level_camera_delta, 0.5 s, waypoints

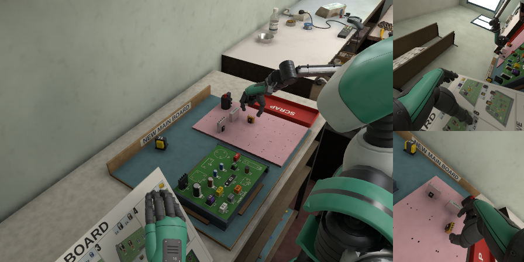R 189 689 962, -3 100 2, -81 -4 58, 30, tips 15 16 124, 15 78 125, 6 44 74, -10 40 66, -22 39 60. L -89 546 367, -39 59 71, -18 71 -68, 96, tips 15 12 123, 21 -106 124, 4 -106 125, -13 -107 122, -28 -104 102. Base. Camera 765, -2 63 78, 100 3 0

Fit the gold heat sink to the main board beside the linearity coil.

R501514498500502500497t500506499i500495499m500500500r500499500l500500500 L500500500 B500500500
